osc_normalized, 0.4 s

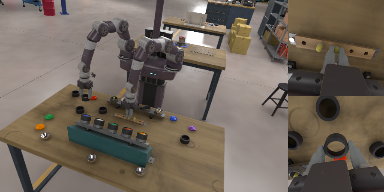R 391 -345 936, 0 0 -100, 1 -100 0, 59. L 406 6 890, 1 0 -100, 1 -100 0, 12. Base. Camera 1452 397 1752, -82 -24 -53, -33 94 10

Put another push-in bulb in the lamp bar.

[-0.148, 0.558, 0.086, -0.007, 0.010, -0.013, -0.03, -0.069, 0.065, 0.138, 0.000, 0.000, 0.000, 1.00, 0.000, 0.000, 0.000]
